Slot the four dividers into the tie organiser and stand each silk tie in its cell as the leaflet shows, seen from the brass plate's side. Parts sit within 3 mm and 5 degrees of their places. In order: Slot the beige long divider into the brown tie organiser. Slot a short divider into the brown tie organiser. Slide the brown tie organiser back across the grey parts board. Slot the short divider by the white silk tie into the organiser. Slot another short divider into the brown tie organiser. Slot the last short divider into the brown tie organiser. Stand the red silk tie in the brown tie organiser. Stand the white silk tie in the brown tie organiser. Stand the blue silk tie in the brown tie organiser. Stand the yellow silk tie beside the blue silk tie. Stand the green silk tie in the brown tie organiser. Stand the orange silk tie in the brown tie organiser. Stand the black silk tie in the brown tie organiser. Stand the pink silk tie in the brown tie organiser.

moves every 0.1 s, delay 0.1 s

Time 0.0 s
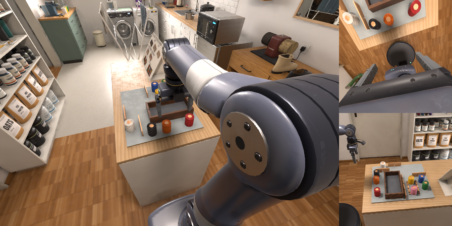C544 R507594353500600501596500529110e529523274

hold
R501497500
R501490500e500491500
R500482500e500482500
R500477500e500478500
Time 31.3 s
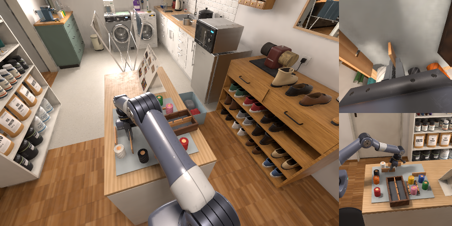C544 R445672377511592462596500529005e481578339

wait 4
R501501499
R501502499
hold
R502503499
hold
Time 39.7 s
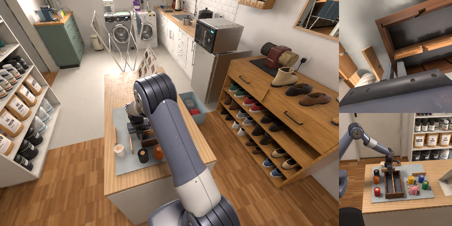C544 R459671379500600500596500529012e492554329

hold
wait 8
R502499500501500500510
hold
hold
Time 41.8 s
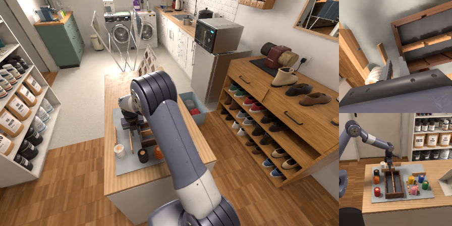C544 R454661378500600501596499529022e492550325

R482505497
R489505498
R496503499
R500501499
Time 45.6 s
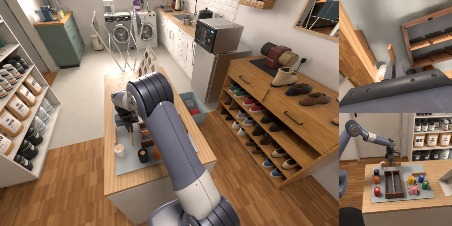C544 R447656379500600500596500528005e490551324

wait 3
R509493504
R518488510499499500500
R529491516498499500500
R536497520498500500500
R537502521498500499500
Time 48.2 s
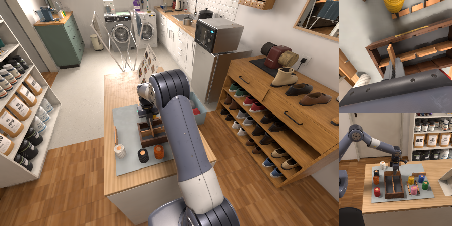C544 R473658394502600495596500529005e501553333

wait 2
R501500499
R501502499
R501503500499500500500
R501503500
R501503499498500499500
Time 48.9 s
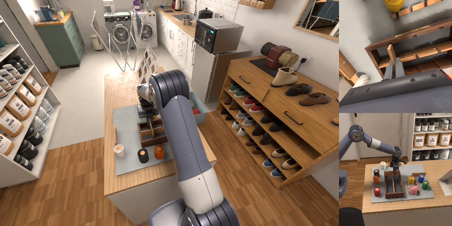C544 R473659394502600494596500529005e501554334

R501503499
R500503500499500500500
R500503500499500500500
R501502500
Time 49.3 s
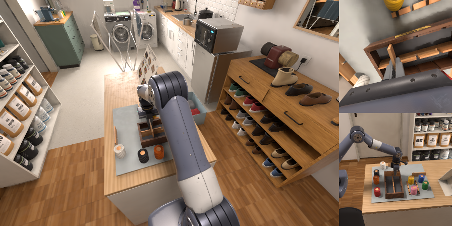C544 R473660394503600492596500529005e500556335

R500500501
R500500501503500501500
R500502501506500502500
R501501499507500502500
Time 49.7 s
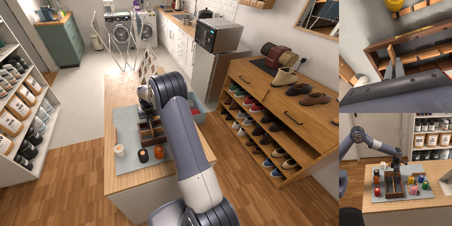C544 R472661395502600494596500529005e500556336

R501501498505500502500
R501501498
R501503499501500500500
R501504499
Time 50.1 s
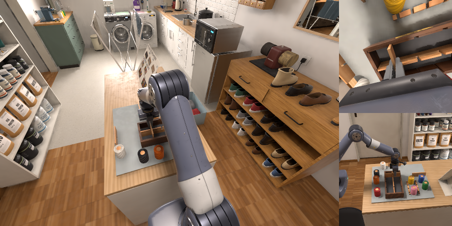C544 R472662395500600500596500529005e501554334

R501504499
R501504499
R501504499
R501504499
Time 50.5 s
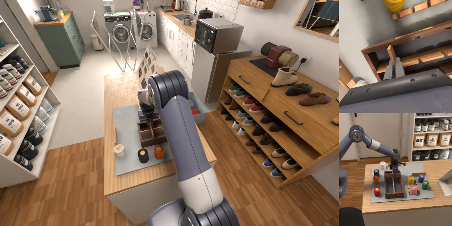C544 R473665395500600500596500529005e500555334

R501504499
R501504499
R501505499
R501505499
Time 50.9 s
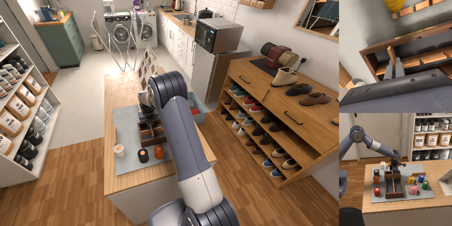C544 R473667395500600500596500529005e500556335

R501504499
R501504499
R501504499
R501504499
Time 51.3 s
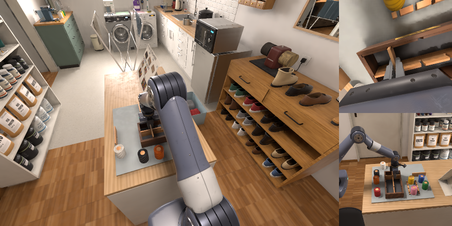C544 R473669395500600500596500529005e500557336

R501504499
R501504499
R501505499
hold
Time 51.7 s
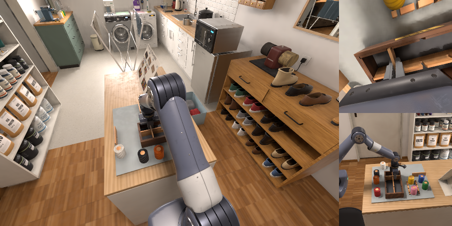C544 R473671395500600500596500529005e499558337

R501501499
hold
hold
R501499499
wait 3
R501499499500500500517
hold
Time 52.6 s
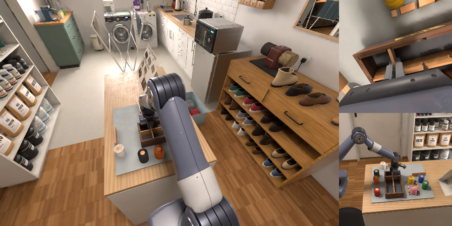C544 R473672395500600500596500529005e499558337

hold
hold
hold
hold
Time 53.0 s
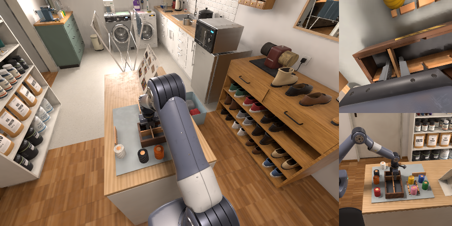C544 R473672395500600500596500529022e499559337

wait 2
R501488499
R499475499
R492465498
R482463497
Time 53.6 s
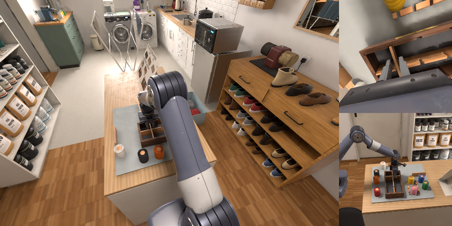C544 R472665394500600500596500529022e500556335

R467474495
R455487494
R449496493
R449500493
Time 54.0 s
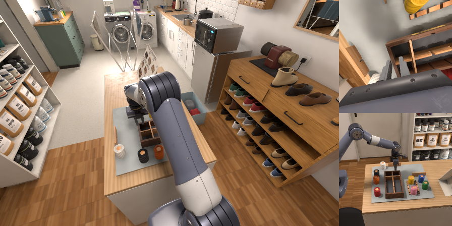C544 R456655392501600500596499529022e495554331

R450503493
R451505492
R455507493
R461508494
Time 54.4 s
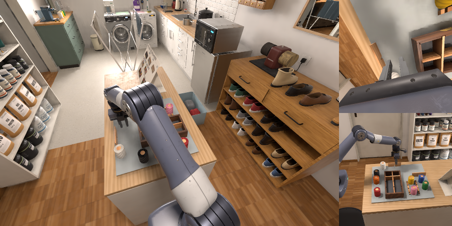C544 R433657389501600500596499529022e483562330

R469509495
R478510496
R487509497
R494507499
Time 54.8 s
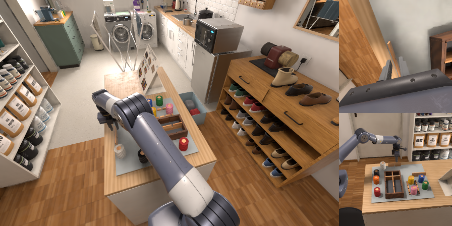C544 R420662388501600500596499529022e475572331

hold
hold
R501499499
hold
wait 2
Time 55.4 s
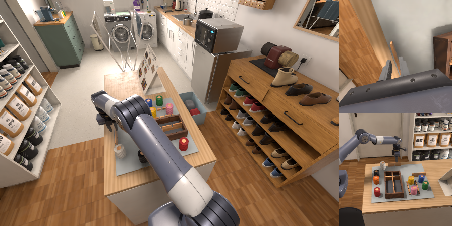C544 R419663388500600500596500529022e473574331

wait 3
R502508499
R503517499
R503521500
R502519500
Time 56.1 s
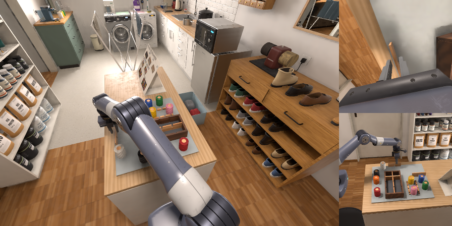C544 R420668388501600500596499529022e473576331

R501515499
R501511499
hold
hold
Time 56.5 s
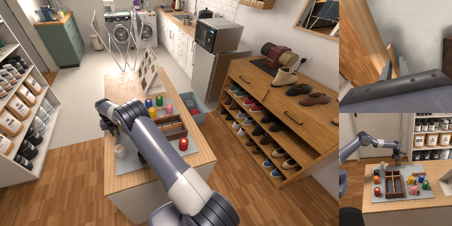C544 R420675388501600500596500529022e472580333

R501499499501500501478
hold
R501499499500500500500
hold
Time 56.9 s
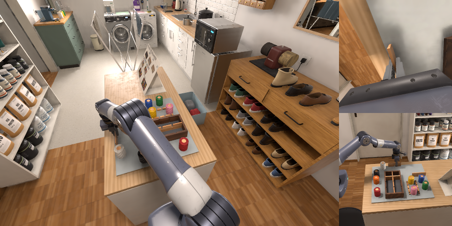C544 R420675388500600501596500529005e472579333

hold
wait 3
R504488500
R508476501
R522472503499500500500
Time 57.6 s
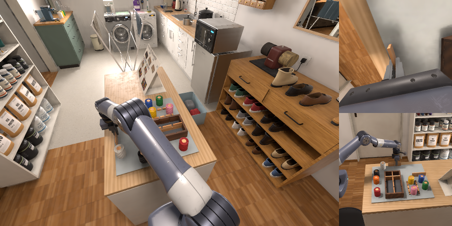C544 R420672388500600501596500529005e472578332

R537475505
R546479507499500500500
R549482508499500499500
R550486508498500499500
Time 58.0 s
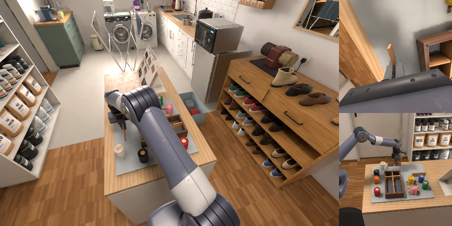C544 R436662390500600499596500529005e481566332

R550488507
R551489507499500499500
R552489508499500499500
R550492508
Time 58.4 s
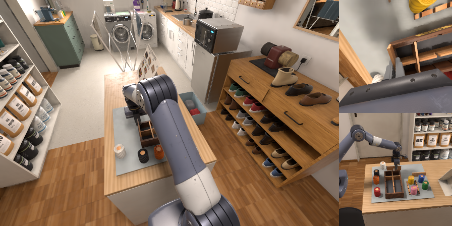C544 R458657394501600497596500529005e493557333

R550493507499500499500
R546495506498500499500
R540498506
R533501505
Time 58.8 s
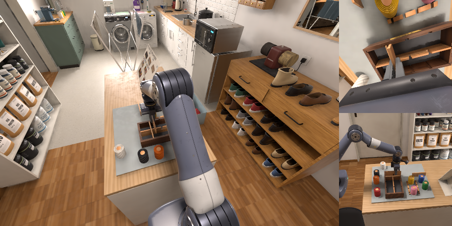C544 R479655397501600495596500529005e504553334

R526502503
R516504502
R509505501
hold
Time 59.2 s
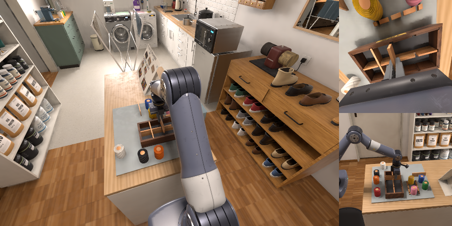C544 R488657399502600495596500529005e509552335

hold
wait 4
R501500499
R500501499
R500502499
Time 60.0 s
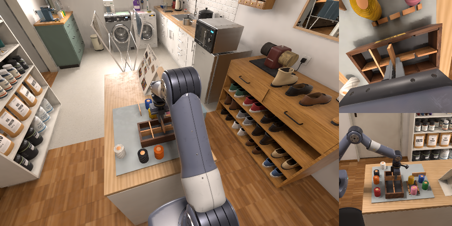C544 R489657399502600495596500529005e509552335

R500502499500501500500
R500503499499501500500
R500503499
R501504499498500500500
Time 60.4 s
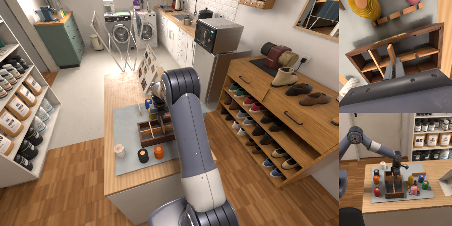C544 R488658399502600494596500528005e509553336

R501504499
R501503500499500499500
R500502500
R500502500
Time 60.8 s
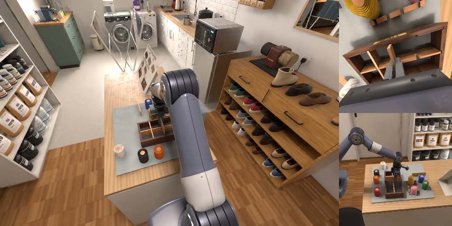C544 R488660399503600492596500528005e508555338

R500501501
R500501501502500501500
R500502501506500502500
R501502500507500502500
